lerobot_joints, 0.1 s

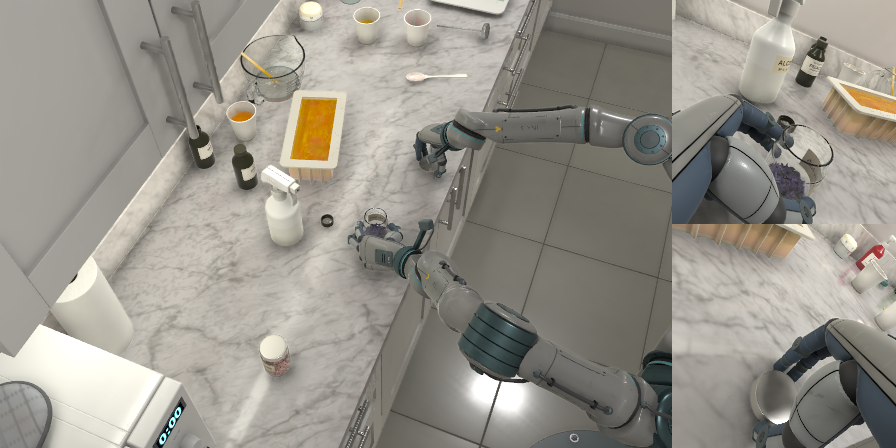R joints 109 6 45 49 86 60 -137, 754 -91 15, 0 0 -100, 97 -26 0, 51, tips 16 11 123, 24 77 123, 6 77 123, -8 29 65, -17 31 57. L joints 128 28 24 100 1 39 15, 707 146 37, 61 -61 -50, -71 -70 0, 53, tips 16 -12 122, 24 -79 123, 6 -80 123, -8 -28 65, -17 -31 57. Torso joints 759. Camera 91 795 1274, 45 -39 -80, -71 -70 -5
{"right_j1.pos": 109.2, "right_j2.pos": 5.9, "right_j3.pos": 45.1, "right_j4.pos": 48.9, "right_j5.pos": 85.6, "right_j6.pos": 59.5, "right_j7.pos": -136.9, "right_grip.pos": 54, "right_thumb_x.pos": 15.6, "right_thumb_y.pos": 11.1, "right_thumb_z.pos": 122.6, "right_index_x.pos": 24.3, "right_index_y.pos": 76.8, "right_index_z.pos": 123.1, "right_middle_x.pos": 5.7, "right_middle_y.pos": 76.9, "right_middle_z.pos": 123.2, "right_ring_x.pos": -7.6, "right_ring_y.pos": 28.6, "right_ring_z.pos": 64.7, "right_little_x.pos": -17.0, "right_little_y.pos": 31.0, "right_little_z.pos": 56.5, "left_j1.pos": 127.7, "left_j2.pos": 27.7, "left_j3.pos": 24.2, "left_j4.pos": 100.2, "left_j5.pos": 0.8, "left_j6.pos": 39.2, "left_j7.pos": 15.0, "left_grip.pos": 57, "left_thumb_x.pos": 16.2, "left_thumb_y.pos": -11.8, "left_thumb_z.pos": 122.5, "left_index_x.pos": 24.2, "left_index_y.pos": -79.1, "left_index_z.pos": 123.1, "left_middle_x.pos": 6.1, "left_middle_y.pos": -79.8, "left_middle_z.pos": 122.8, "left_ring_x.pos": -8.1, "left_ring_y.pos": -28.2, "left_ring_z.pos": 65.2, "left_little_x.pos": -16.9, "left_little_y.pos": -31.0, "left_little_z.pos": 56.9, "t1.pos": 759.4}

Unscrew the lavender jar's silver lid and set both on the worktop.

{"right_j1.pos": 109.3, "right_j2.pos": 6.0, "right_j3.pos": 45.1, "right_j4.pos": 49.1, "right_j5.pos": 85.5, "right_j6.pos": 59.4, "right_j7.pos": -136.7, "right_grip.pos": 78, "right_thumb_x.pos": 15.6, "right_thumb_y.pos": 0.1, "right_thumb_z.pos": 121.6, "right_index_x.pos": 23.3, "right_index_y.pos": 90.8, "right_index_z.pos": 123.1, "right_middle_x.pos": 5.7, "right_middle_y.pos": 91.9, "right_middle_z.pos": 123.2, "right_ring_x.pos": -7.6, "right_ring_y.pos": 27.6, "right_ring_z.pos": 69.7, "right_little_x.pos": -17.0, "right_little_y.pos": 30.0, "right_little_z.pos": 62.5, "left_j1.pos": 127.8, "left_j2.pos": 27.9, "left_j3.pos": 24.1, "left_j4.pos": 100.4, "left_j5.pos": 0.6, "left_j6.pos": 39.4, "left_j7.pos": 15.0, "left_grip.pos": 83, "left_thumb_x.pos": 15.2, "left_thumb_y.pos": 3.2, "left_thumb_z.pos": 121.5, "left_index_x.pos": 24.2, "left_index_y.pos": -95.1, "left_index_z.pos": 122.1, "left_middle_x.pos": 6.1, "left_middle_y.pos": -95.8, "left_middle_z.pos": 122.8, "left_ring_x.pos": -8.1, "left_ring_y.pos": -28.2, "left_ring_z.pos": 70.2, "left_little_x.pos": -16.9, "left_little_y.pos": -30.0, "left_little_z.pos": 62.9, "t1.pos": 759.4}
